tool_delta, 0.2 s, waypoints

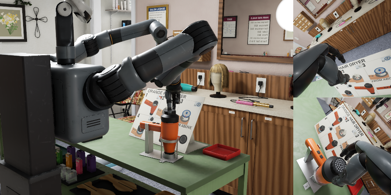R 111 318 1445, 1 100 0, 17 0 99, 64, tips 17 6 124, 27 87 124, 6 87 125, -13 40 66. L 123 154 1663, 0 100 0, -49 0 -87, 21, tips 17 -20 124, 26 -72 125, 6 -44 75, -13 -40 67. Base. Camera 1373, 0 18 98, 100 0 0

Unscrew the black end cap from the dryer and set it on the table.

R501502500501500545501t500500500i500500500m500500500r500500500 L500500500500500500501t500500500i500500500m500501499r500500500 B500500500
